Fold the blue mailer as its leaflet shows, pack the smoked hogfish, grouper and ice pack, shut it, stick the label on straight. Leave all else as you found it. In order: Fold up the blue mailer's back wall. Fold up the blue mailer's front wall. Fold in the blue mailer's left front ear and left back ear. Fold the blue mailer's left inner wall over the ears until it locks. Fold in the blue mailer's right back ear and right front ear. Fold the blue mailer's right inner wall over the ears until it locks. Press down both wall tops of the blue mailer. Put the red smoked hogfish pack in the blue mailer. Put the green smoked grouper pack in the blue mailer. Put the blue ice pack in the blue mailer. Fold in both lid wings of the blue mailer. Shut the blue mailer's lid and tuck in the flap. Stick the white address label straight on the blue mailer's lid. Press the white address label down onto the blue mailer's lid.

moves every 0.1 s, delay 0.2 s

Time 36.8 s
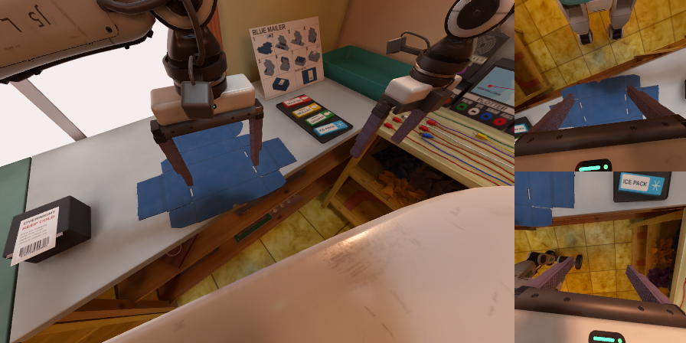C553 R575580333500600500593500537128e623508276 L479571307500600500407500463128e412515275 E478553

hold
R500503500 L500503500
R500510500e500509500 L500510500e500509500
R500518500e500518500 L500518500e500518500
R500522500e500522500 L500522500e500522500
R500522500e500521500 L500522500e500522500
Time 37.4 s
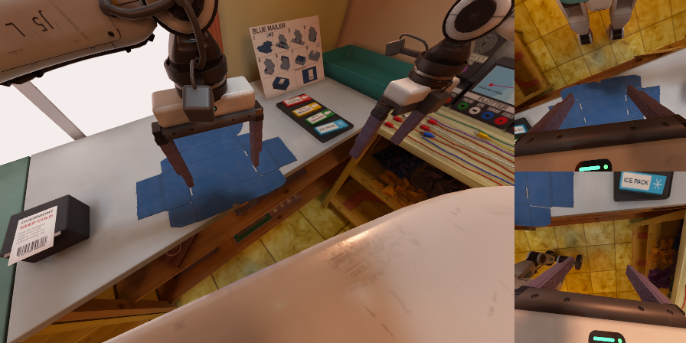C553 R575581333500600500593500537128e623509276 L479572307500600500407500463128e412515276 E478552

R500519500e500520500 L500519500e500520500
R500511500e500515500 L500512500e500514500
Re500506499
R500500500
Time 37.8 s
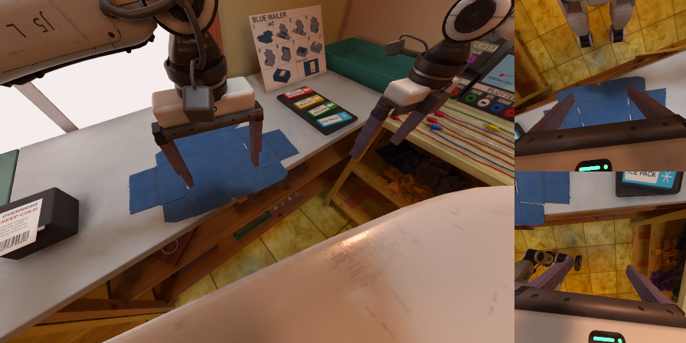C553 R575580333500600500593500537128e623509276 L479572307500600500407500463128e412515275 E478553

hold
hold
hold
B500500498
B501500492
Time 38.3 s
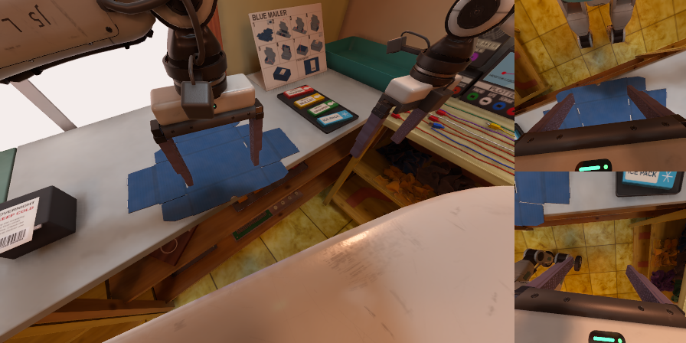C553 R575580333500600500593500537128e623508276 L479571307500600500407500463128e412515275 E478553

B503500483
B505500474
R501501500 B507500465
B509500456
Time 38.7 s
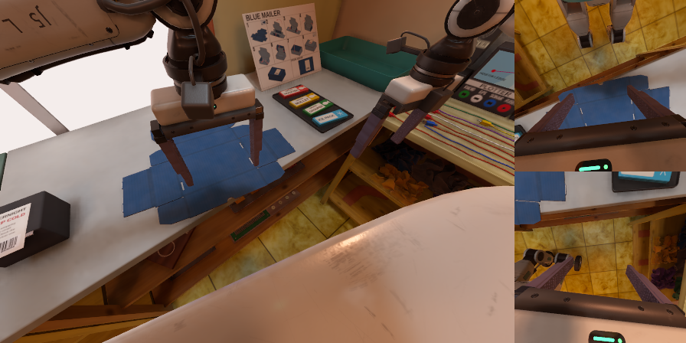C553 R575580333500600500593500537128e623508276 L479571307500600500407500463128e412515276 E478552

R501500500 L501500500 B510499448
B511499441
B512499435
B512499430
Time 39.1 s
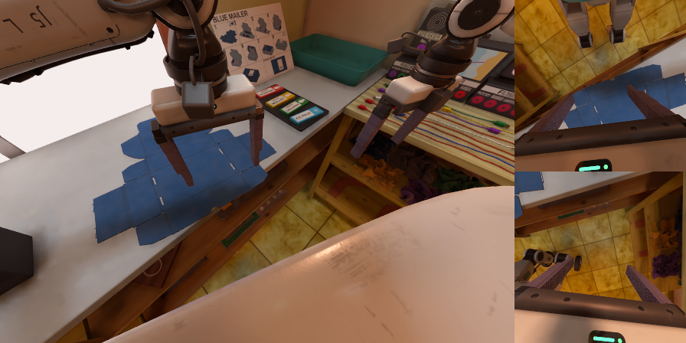C553 R575580333500600500593500537128e623508275 L479571307500600500407500463128e412515276 E478553

L500500501 B513499426
R501500499 B514499423
B515499421
B515499420
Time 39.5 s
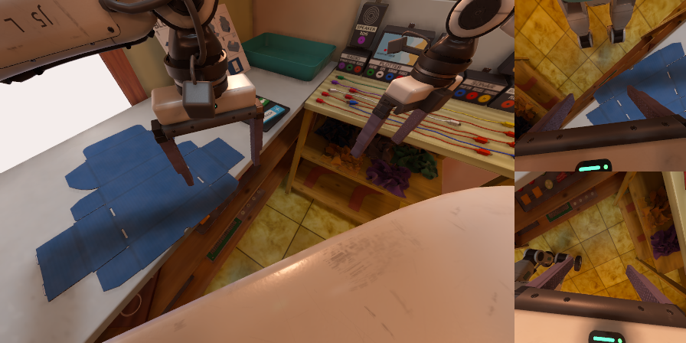C553 R575580333500600500593500537128e623508275 L479571307500600500407500463128e412515276 E478553

B514499420
B514499422
B514499425
B513499429
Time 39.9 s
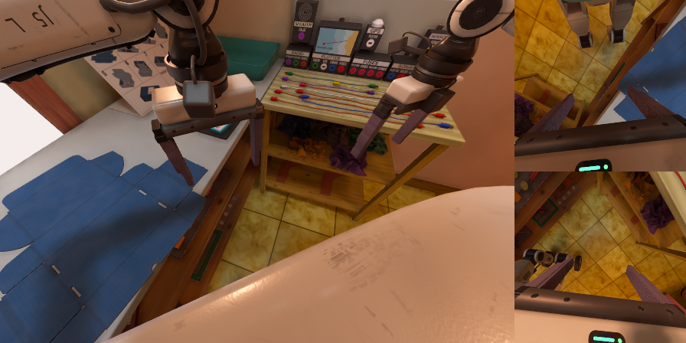C553 R575580333500600500593500537128e623508275 L479571307500600500407500463128e412515276 E478553

B512499433
B511500439
R500500500 B510500446
B509500453
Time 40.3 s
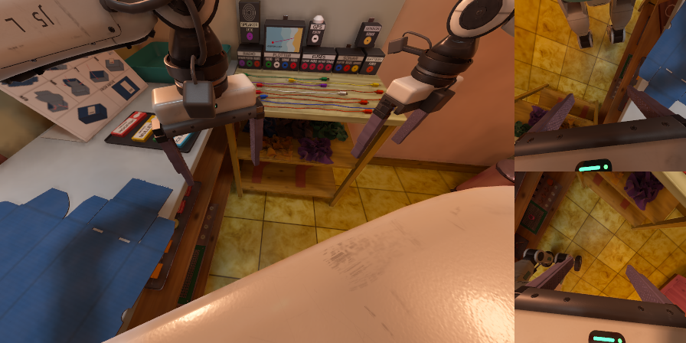C553 R575580333500600500593500537128e623508275 L479571307500600500407500463128e412515276 E478553

B507499461
R500500500 B505499470
L499500499 B504500480
R499500500 B502501489
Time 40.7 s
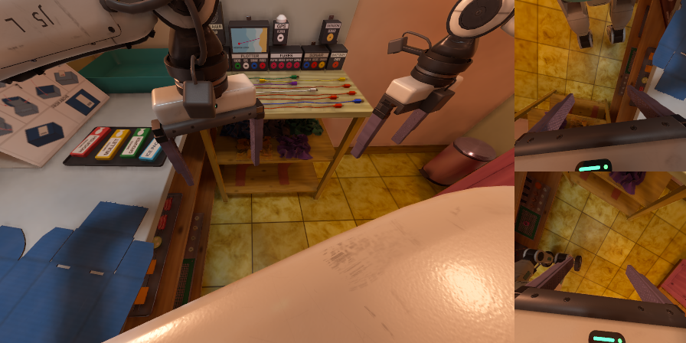C553 R575580333500600500593500537128e623508275 L479571307500600500407500463128e412515276 E478553

R498500501 B501500498
B500500506
B500500514
B501500522
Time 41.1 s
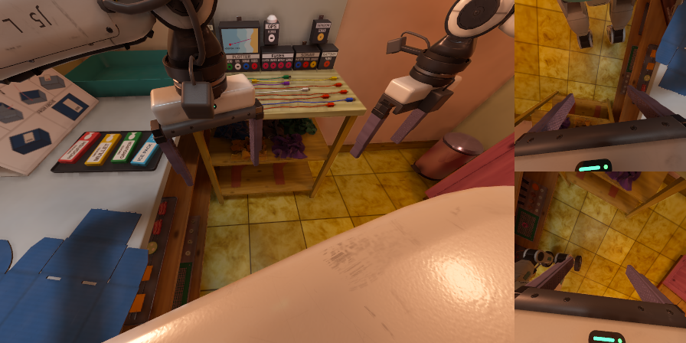C553 R575580333500600500593500537128e623508276 L479571307500600500407500463128e412515275 E478553

L499500500 B502500530
B502500538
R499500500 B502500545
B502500551
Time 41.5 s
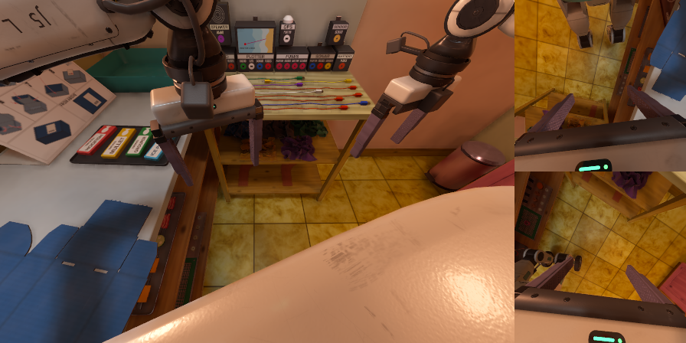C553 R575580333500600500593500537128e623508276 L479571307500600500407500463128e412515275 E478553

L499500500 B503500556
B503500562
R499500501 B503500567
B503500571
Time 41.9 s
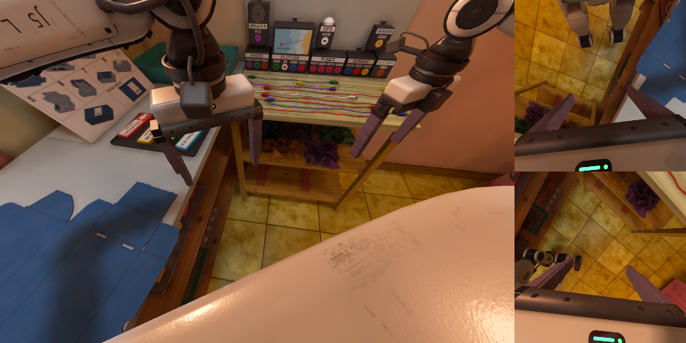C553 R574580333500600500593500537128e623508276 L479571307500600500407500463128e411515275 E478553

B504501575
B504501578
B504500580
B503500581
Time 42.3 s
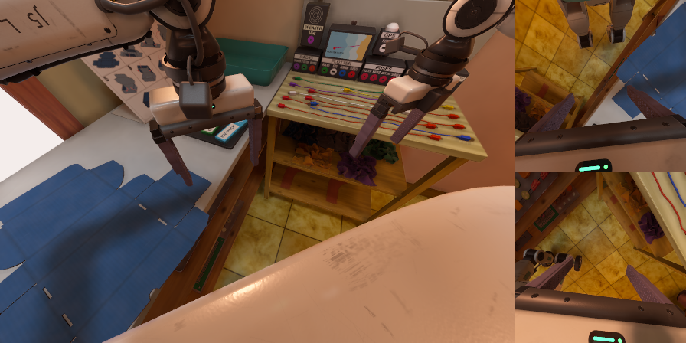C553 R574580333500600500593500537128e623509276 L479571307500600500407500463128e412515275 E478553

L500500499 B503500581
B504500581
B504500581
B504501579
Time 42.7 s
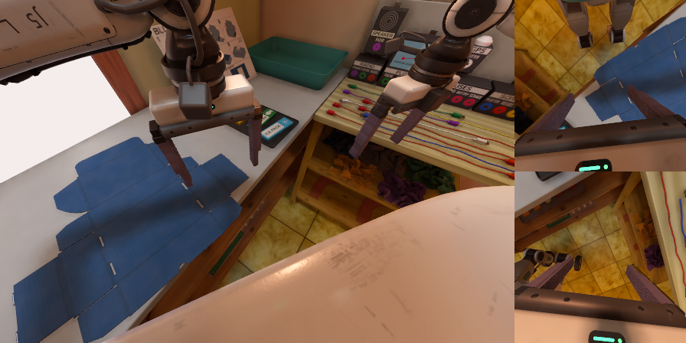C553 R574580333500600500593500537128e623509277 L479571307500600500407500463128e411515275 E478553

B503501576
B503500573
B503500569
B503500564
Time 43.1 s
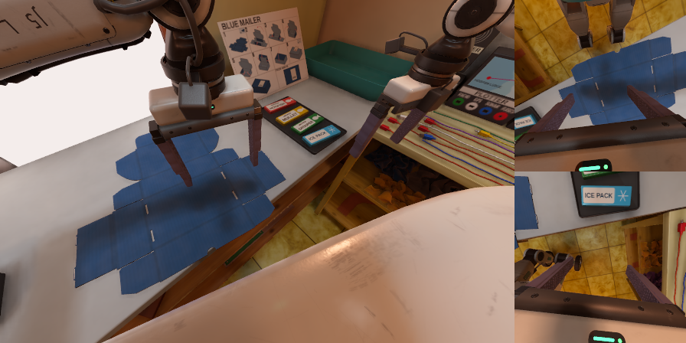C553 R574580333500600500593500537128e623509277 L479571307500600500407500463128e411515275 E478553

B503500559
B503500553
L501500500 B502500547
R501500500 B502500541
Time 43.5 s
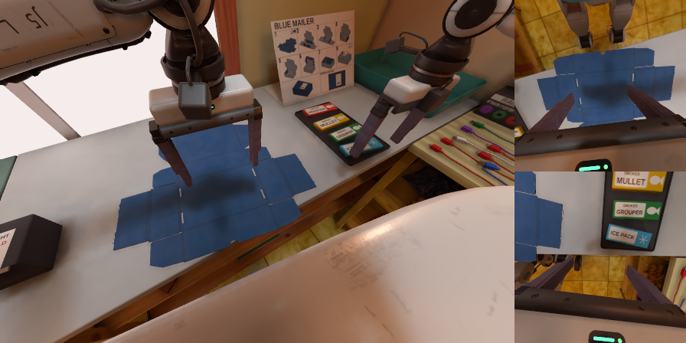C553 R574580333500600500593500537128e623509276 L479571307500600500407500463128e411515275 E478553

B502500533
B501500525
B500500518
L501499500 B500500511
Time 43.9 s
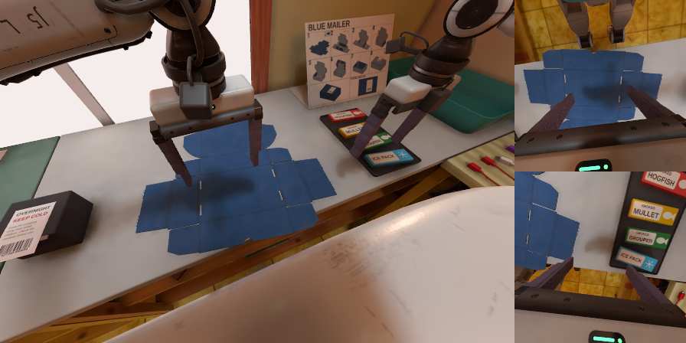C553 R575580333500600500593500537128e623508276 L479571307500600500407500463128e412515275 E478553

R501500499
hold
hold
hold
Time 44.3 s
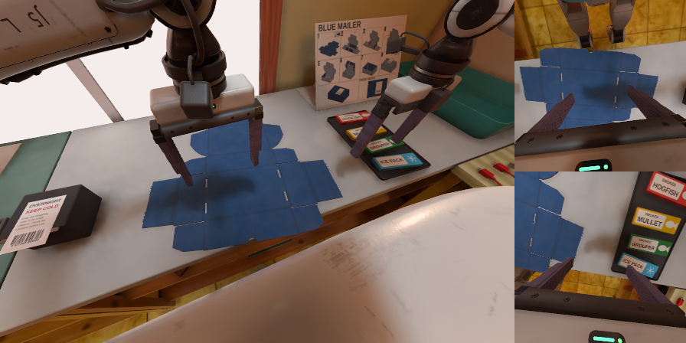C553 R575580333500600500593500537128e623508276 L479571307500600500407500463128e412515275 E478553

hold
E504501
E517503
E532506
E535506
hold
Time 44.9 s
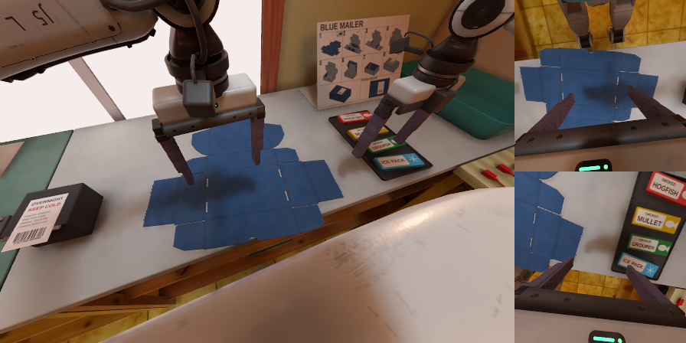C553 R578580330500600500594500533128e625508271 L482571308500600500406500467128e413515279 E480553

hold
hold
hold
hold
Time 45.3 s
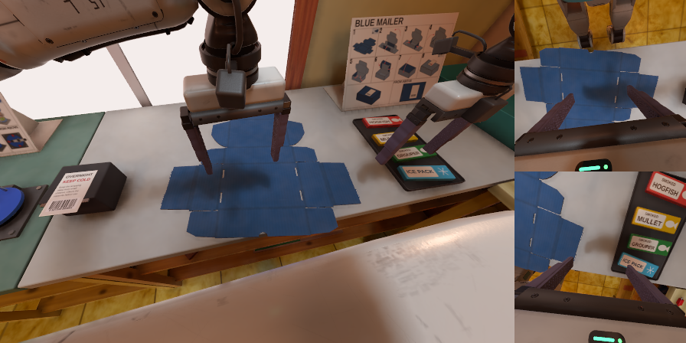C554 R588579321500600500597500523128e628508258 L489571309500600500403500477128e419515287 E486554

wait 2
R491502506503492498460 L496503508503492498460
R482504513507484495460 L492506517506484495460
R474505519509477492460e492491520 L488508524509477492460
R469505523511472491500e485480523 L486509528511472491500
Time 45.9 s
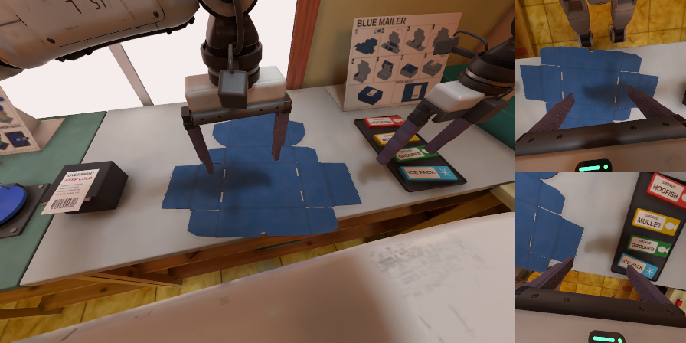C554 R585580323502600503595497531128e627509261 L488572311502600503405503469128e415515287 E486554

R466506524512470491460e482477523 L485510530512470491460
R466507525513469492460e481479521 L485510531513470491460
R466507525513469492460e481482521 L485510531513470491460
R466506525512469492460 L486510530512470490460
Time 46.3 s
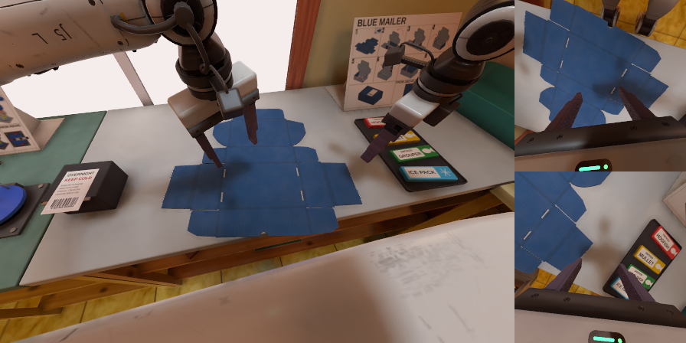C554 R572583333511597522573477565088e620499272 L483576324510597522427522435088e405518283 E486554

R466506525512469492460 L486510530512470490460
R466506525513469492472 L485510531512470491471
R466506525513470492500 L486511531512470491500
R466508526511473492500 L485513532511473492500
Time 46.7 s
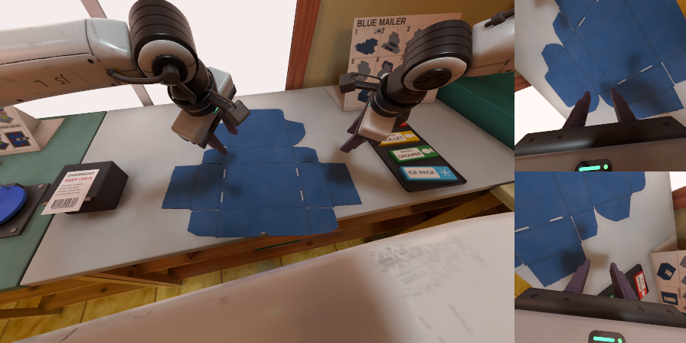C554 R557586343508590544532456584048e610493282 L476580337508589544467544417048e401522281 E486554

R463514528507482495500 L484522534507482495500
R461519529504492498500e468513539 L483530536503492497500
R466518525502497500500e473518534 L485529531501497499500
R476514519e481515523 L489521522
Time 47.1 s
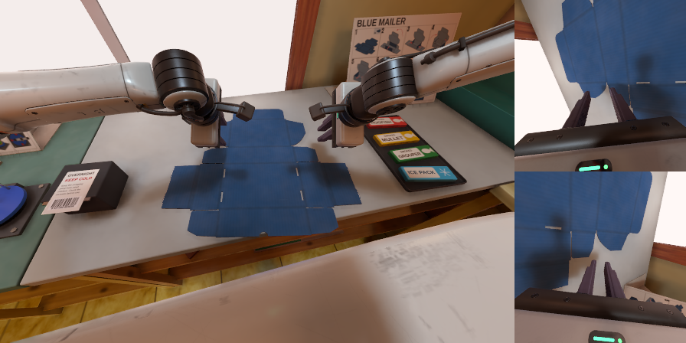C554 R541591355500583556499444583020e597494296 L470589352499583556500556417048e402530283 E486554

R488506510e491510511 L495510510
L498503503
R501499501
hold
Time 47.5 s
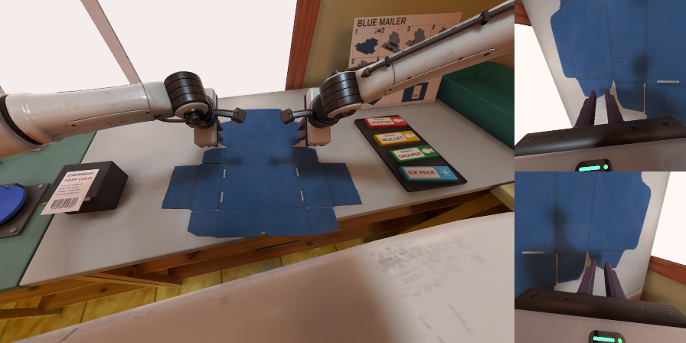C554 R532596361499582557498443582020e592498302 L466596360499582557502557418020e402533283 E486554

hold
hold
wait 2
R500509500 L500509500
R500517500 L500517500
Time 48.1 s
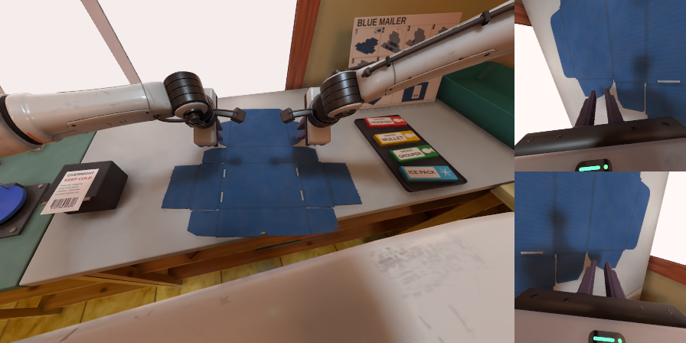C554 R533596361499582557498443582020e592498302 L466596360499582557502557418020e402533283 E486554

R500518500 L500519500
R500514500 L500514500
R500509500 L500509500
R500505501 L500505501
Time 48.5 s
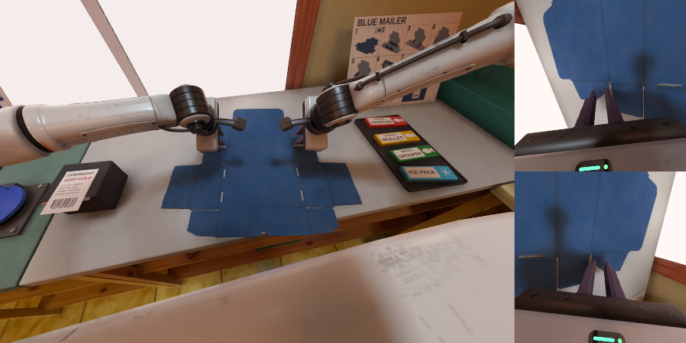C554 R533603361499582557498443582020e590502305 L465603360499582557502557418020e403537283 E486554

R499503507500499500500 L500503504500499500500
R498503516500497500500 L499503508500497500500
R497503528500495500500 L498503515500495500500
R497504532499494500500 L497503518500494500500
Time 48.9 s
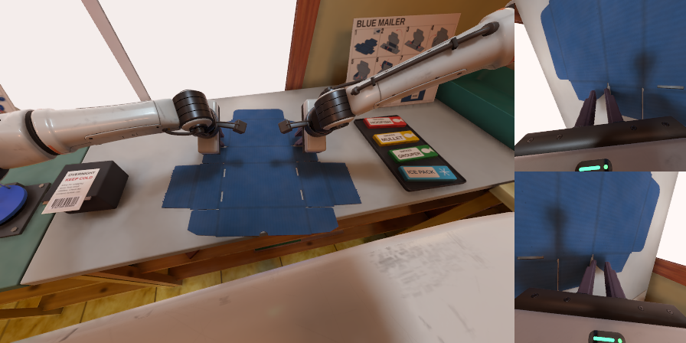C554 R532603365498582558497442581020e590503306 L465603362498582557503557418020e404537284 E486554

R497503534500493500500 L497503518500493500500
R496504535500493500500 L496503519500493500500
R497503528500495500500 L497503516500494500500
R498502521500496500500 L498502512500496500500
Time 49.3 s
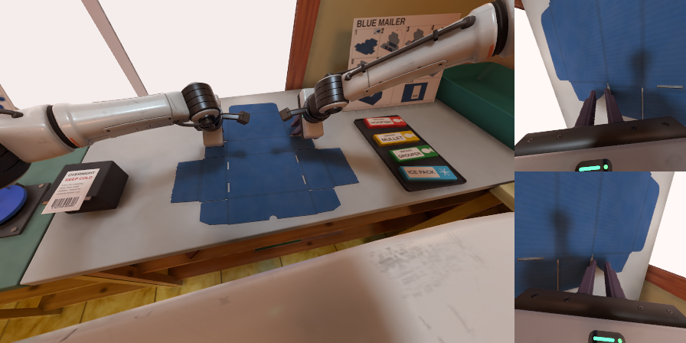C554 R530603378492582557489443581020e586503308 L464603369492582556511557419021e410538287 E486554

R498497514 L499497507
R500490502499500500540e505498497 L499490501498499500540
R504478485494500498540e516495491 L501483487487498497540
R509471470487500497540e519489486 L503482474475498495540
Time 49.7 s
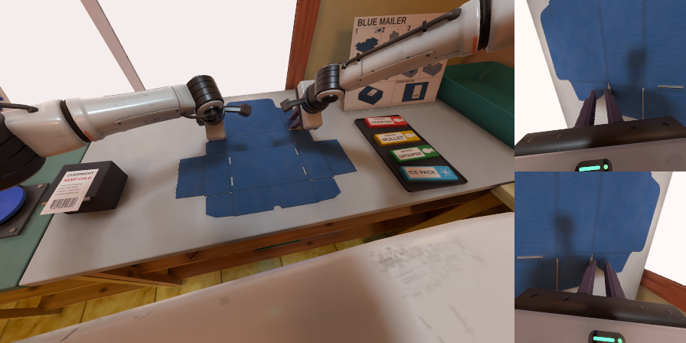C554 R530602383490583555486444582020e586503308 L464602371490583555515556418020e412537287 E486554

R512468465483500497540e516486484 L503492467469498494540
R513467467482500497540 L500503466469498493540
R512472474484500497540 L499507471474498494529
R509480481489500498500 L499506479481499496500
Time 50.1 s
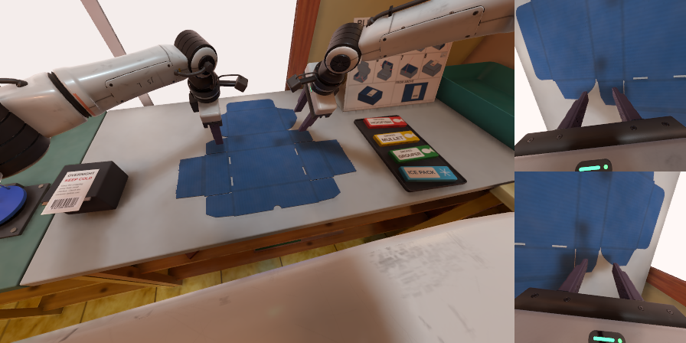C554 R535588370494593536484464592066e593498301 L464598359497599516521516404067e419533290 E486554

R505490490494500499500 L499503489490499498500
hold
R500500500
R500500500 L500501500
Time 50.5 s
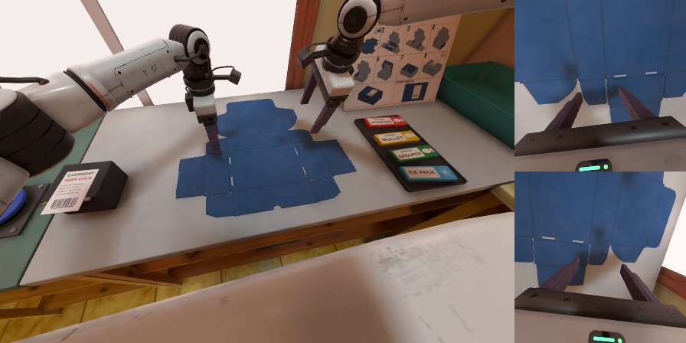C554 R537583365496597526483474595100e594497300 L464600353501600497523497403088e423534291 E486554

hold
L500500500
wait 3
R502499500
R505497501500501500500
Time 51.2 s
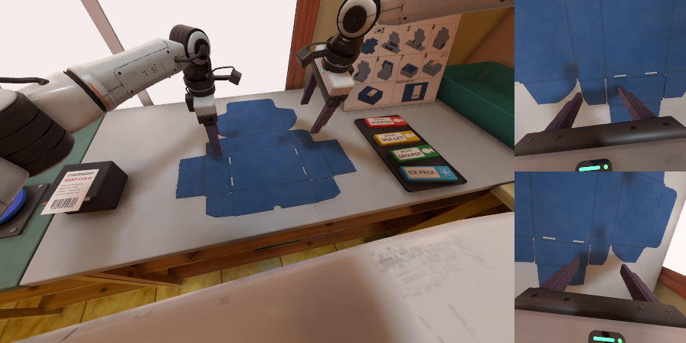C554 R537583365496597526483474595100e594497300 L464600353501600498523498403088e423534291 E486554

R510496501500502500500
R514494501501503499500
R517492500501504499500e507494491
R520491499501505499500e508492489
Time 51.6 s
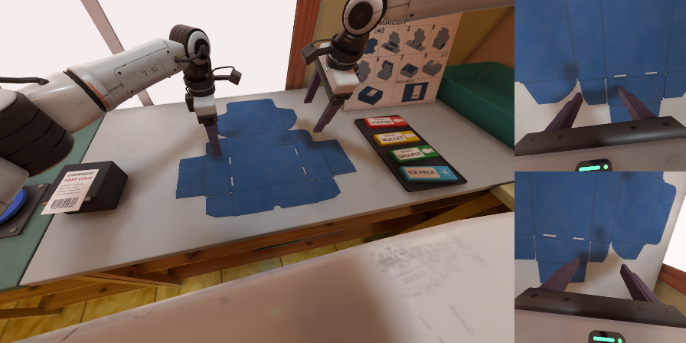C554 R541581365497596526486474595100e596496298 L464600353501600498523498403088e423534291 E486554

R523490499501505499500e511494487
R527489498501506499500e512495486
R529488497501507500500e513495484
R530488495501507500500e514496482
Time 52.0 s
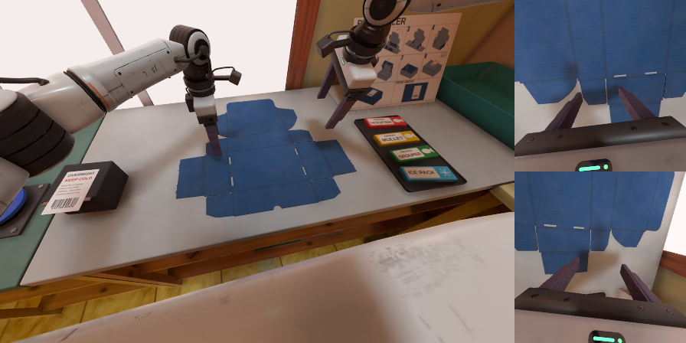C554 R551577364500596528493472596100e601494292 L464600353501600498523498403088e423535291 E486554

R531489493500508500500e515497481
R532489491500509501500e516498480
R532490489500509502500e518500478
R531492486499509502500e518503477
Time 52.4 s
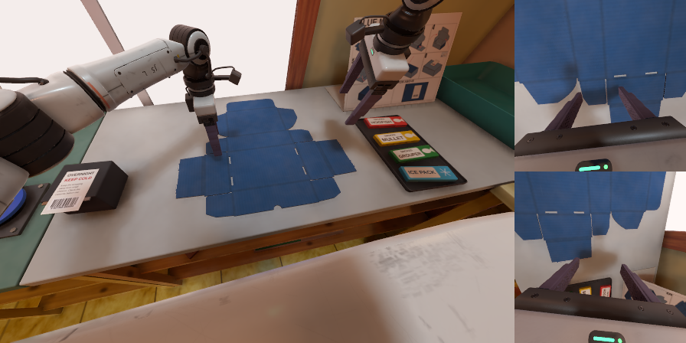C554 R565571362502596529505471596100e608492283 L464600353501600498523498403088e423534291 E486554

R529495484498509503500e518505477
R526497483498508504500e518507477
R522499481498508505500e518510477
R518502480498507506500e517513478
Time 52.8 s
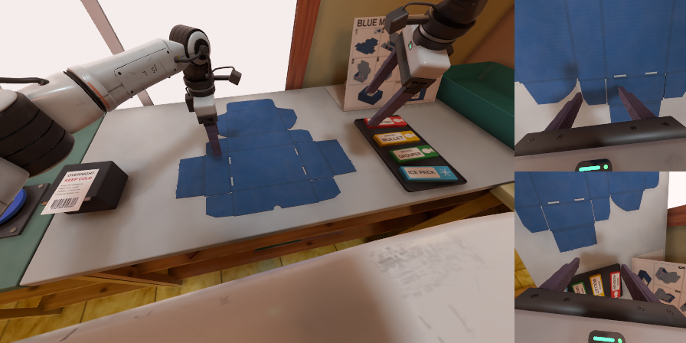C554 R578569355500596527519473594100e617495273 L464600353501600498523498403088e423534291 E486554

R514505479497507507500e517516479
R510507480496506507500e516519482
R506510481496506508500e514522485
R501513483496506509500e513524487
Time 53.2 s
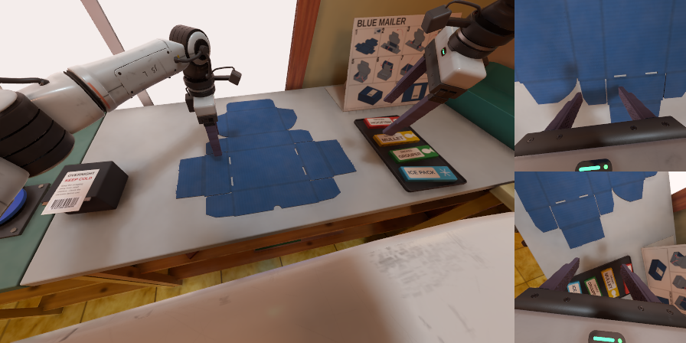C554 R584571346493597524532480593100e625503264 L464600353501600498523498403088e423535291 E486554

R495514484496505509500e511526491
R489514485496503509500e509527494
R483514486496501509500e507528498
R478513487495500509500e506529502
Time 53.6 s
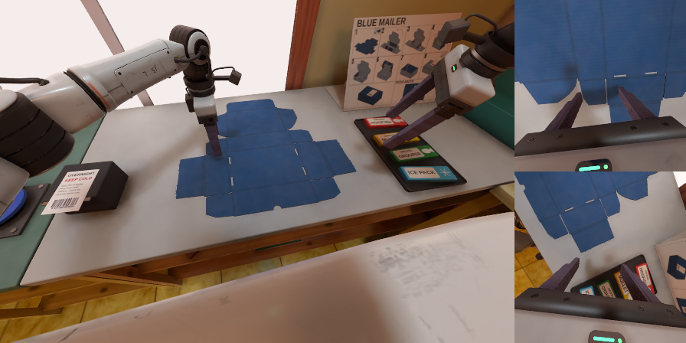C554 R582576339480596520540490591100e630514259 L464600353501600498523498403088e423534291 E486554

R473512488495498508500e504530507
R469511489496496507500e501527511
R466508489496494507500e500524513
R465505489496493506500
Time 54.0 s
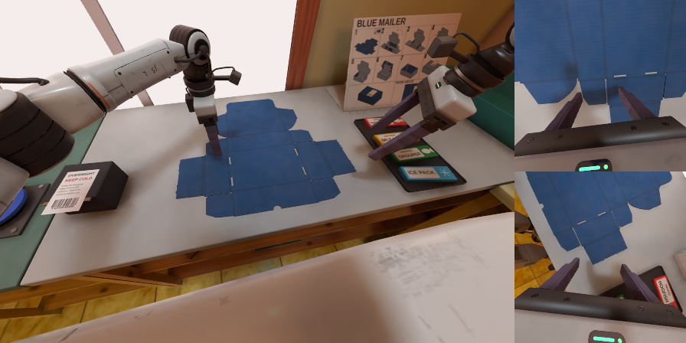C554 R570582333468594513539501592100e631527261 L464600353501600498523498403088e423535291 E486554

R464503489497493505500e496521519
R464502489497492503500
R465499489498490502500e491517524
R467498489498490501500e491503523
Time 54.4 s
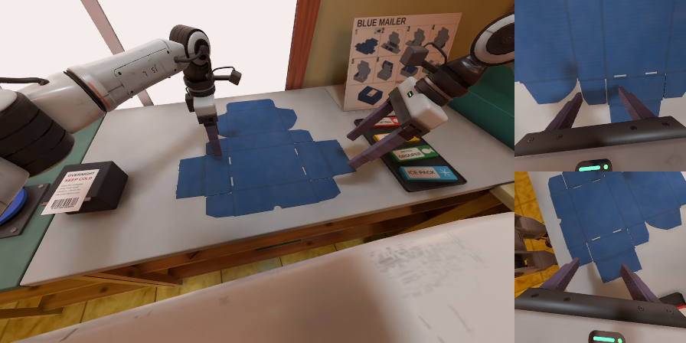C554 R555584329460592504528508596100e629537270 L464600353501600498523498403088e423535291 E486554

R470496488499490499500e491494522
R473496488500490498500e490494522
R476496488500490497500e490494521
R480496489501491496500e488493521
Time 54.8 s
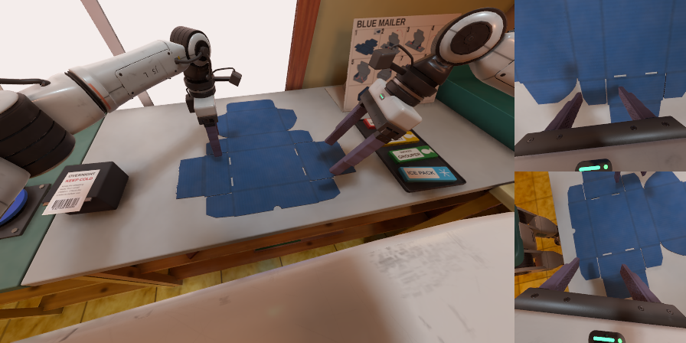C554 R541583323461592496512509599100e624537280 L464600353501600498523498403088e423535291 E486554

R484496489501491495500e488490520
R487496490502491494500e487488518 Le499500500
R490496492502492493500e487487517
R493497493502493493500e487485515
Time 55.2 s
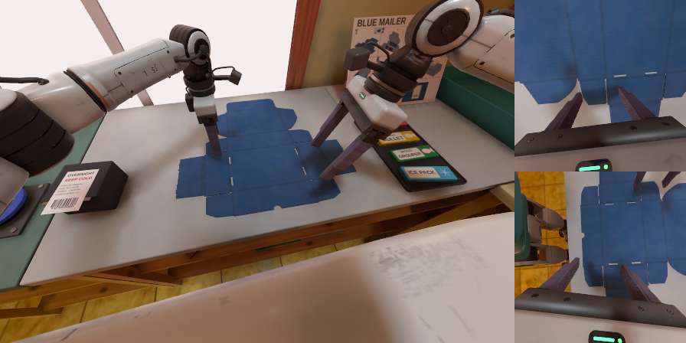C554 R533580319469595493499507600100e619533289 L464600353501600498523498403088e423534291 E486554

R496497494503494493500e488484512
R498497494503495492500e490483510
R500497496503496492500e490484509
R501497497503496493500e492483506
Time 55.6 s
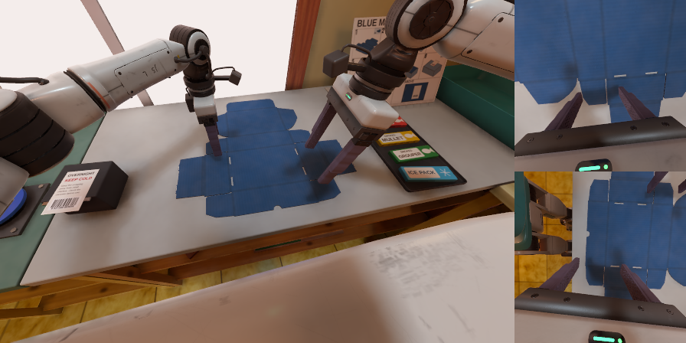C554 R531579316482598495490504599100e614526295 L464600353501600498523498403088e423534291 E486554

R502497498503497494500
R503497498503498494500e492486504
R503498499502498494500
R503498500502498495500e495488502
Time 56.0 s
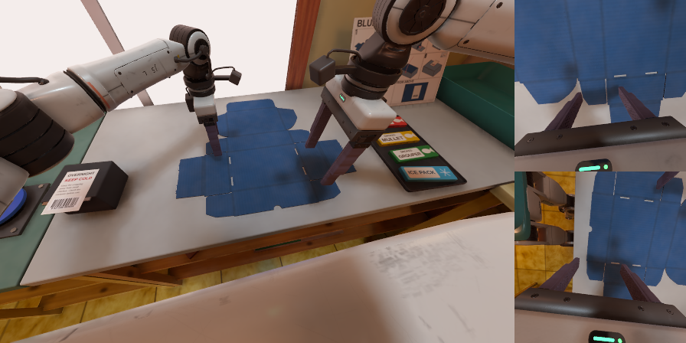C554 R532578315492600499486500599100e610519297 L464600353501600498523498403088e423534291 E486554

R503498500502499496500
R503498500502499497500
R502499500501499498500e498494500
R501499500
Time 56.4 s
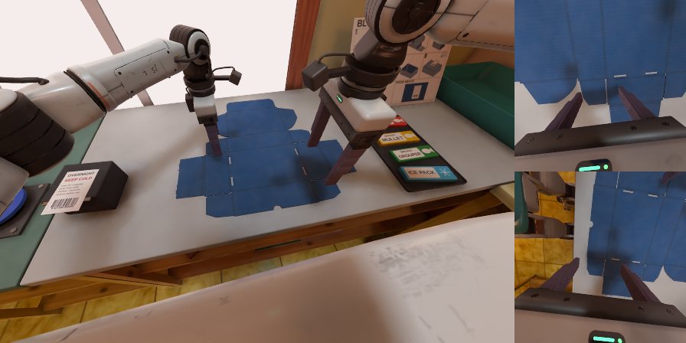C554 R534577315498600502484498599100e608516298 L464600353501600498523498403088e423534291 E486554

R500499500500500499500
R500500500
hold
hold
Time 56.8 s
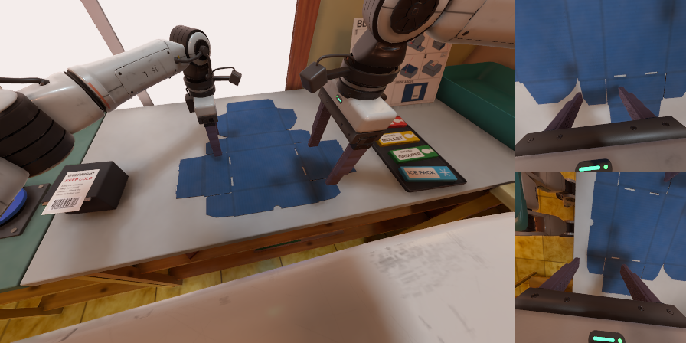C554 R534577315500600502483498599100e607514298 L464600353501600498523498403088e423534291 E486554

R496512499
R492525498
R488536498
R486541498
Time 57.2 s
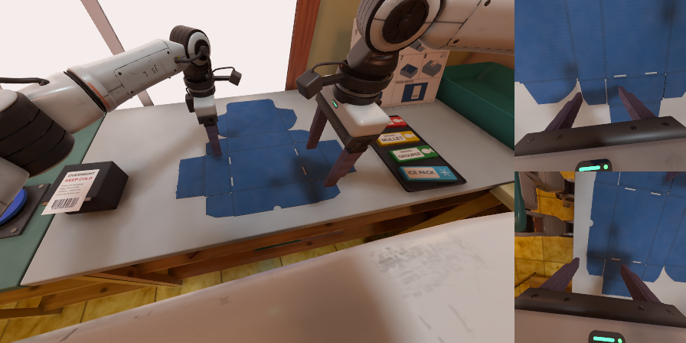C554 R532582314500600502483498599100e606516300 L464600353501600498523498403088e423534291 E486554

R488536497500500501500e490510510
R491525498
R495512499
hold
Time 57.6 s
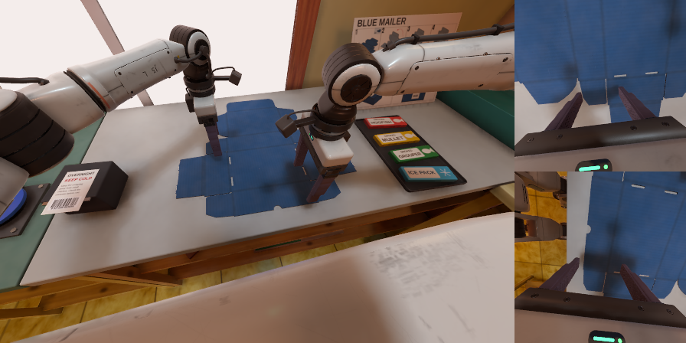C554 R527597313500600502483498599100e601520305 L464600353501600498523498403088e423534291 E486554

R500500500
hold
R500502500 L500501501
R500511500 L499508504500501500500
R500520500 L498514507
